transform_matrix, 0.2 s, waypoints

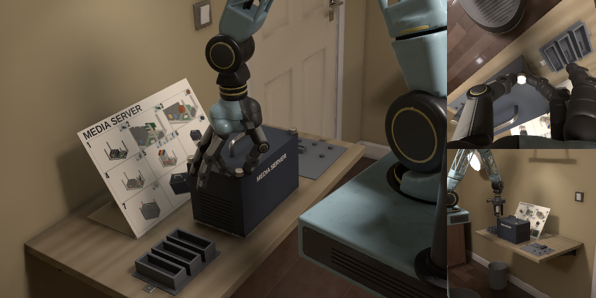R 493 48 200, 0 0 -100, 49 87 0, 15, tips 0 -20 175, 30 96 176, 0 18 177, -30 100 175. Base. Camera -271 776 796, 66 -59 -46, -70 -71 -8
matrix: -0.873 0.488 -0.001 0.493 0.488 0.873 0.003 0.048 0.002 0.002 -1.000 0.200; gripper: 0.015; thumb: 0.000 -0.020 0.175; index: 0.030 0.096 0.176; middle: 0.000 0.018 0.177; ring: -0.030 0.100 0.175
base: 0.000 0.000 0.000

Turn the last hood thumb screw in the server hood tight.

matrix: -0.599 0.801 0.000 0.493 0.801 0.599 0.003 0.048 0.002 0.002 -1.000 0.198; gripper: 0.001; thumb: 0.000 -0.007 0.170; index: 0.030 0.095 0.176; middle: 0.000 -0.004 0.168; ring: -0.030 0.099 0.175
